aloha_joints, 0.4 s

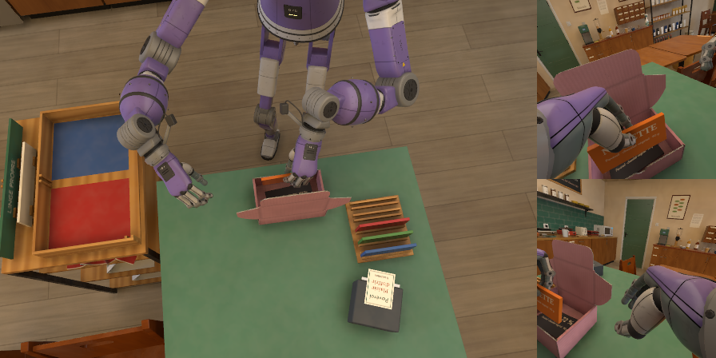R joints 64 30 -24 76 81 -66 -12, 605 -126 1014, -5 54 -84, 84 48 26, 30, tips 15 24 125, 21 69 125, 4 69 125, -12 70 122. L joints 53 29 -39 119 19 -87 68, 515 77 984, 14 -32 -94, -97 -24 -6, 3, tips 15 -36 125, 21 -55 125, 4 -53 125, -13 -51 121. Torso joints 480. Base. Camera 888 125 2005, -33 -9 -94, -20 98 -2
[0.921, 0.505, -0.672, 2.078, 0.326, -1.519, 1.188, 0.03, 0.015, -0.036, 0.125, 0.021, -0.055, 0.125, 0.004, -0.053, 0.125, -0.013, -0.051, 0.121, 1.117, 0.522, -0.414, 1.325, 1.411, -1.145, -0.210, 0.31, 0.015, 0.024, 0.125, 0.021, 0.069, 0.125, 0.004, 0.069, 0.125, -0.012, 0.070, 0.122, 0.480, 0.000, 0.000, 0.000]

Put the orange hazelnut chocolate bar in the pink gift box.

[0.878, 0.489, -0.667, 1.929, 0.394, -1.428, 1.143, 0.00, 0.016, -0.054, 0.118, 0.020, -0.046, 0.122, 0.004, -0.050, 0.123, -0.012, -0.049, 0.121, 1.117, 0.522, -0.413, 1.326, 1.411, -1.145, -0.209, 0.31, 0.015, 0.024, 0.124, 0.021, 0.069, 0.126, 0.004, 0.068, 0.125, -0.012, 0.070, 0.122, 0.479, 0.000, 0.000, 0.000]
